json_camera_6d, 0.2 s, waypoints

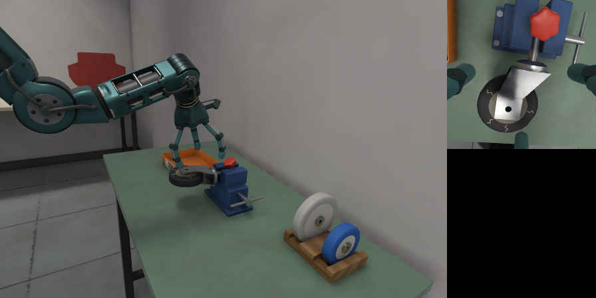R -68 14 730, 17 90 39, 18 37 -91, 114, tips 0 -65 152, 56 33 152, -56 32 153. Base. Camera 446, 6 -93 -36
{"arm": {"position": [-0.068, 0.014, 0.730], "rotation": [0.970, -0.221, 0.100, 0.178, 0.366, -0.913], "gripper": 0.114, "thumb": [0.000, -0.065, 0.152], "index": [0.056, 0.033, 0.152], "middle": [-0.056, 0.032, 0.153]}, "base": [0.000, 0.000, 0.000]}

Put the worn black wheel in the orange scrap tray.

{"arm": {"position": [-0.084, 0.021, 0.727], "rotation": [0.992, -0.123, -0.031, 0.019, 0.387, -0.922], "gripper": 0.114, "thumb": [0.000, -0.066, 0.152], "index": [0.057, 0.032, 0.152], "middle": [-0.056, 0.032, 0.153]}, "base": [0.000, 0.000, 0.000]}
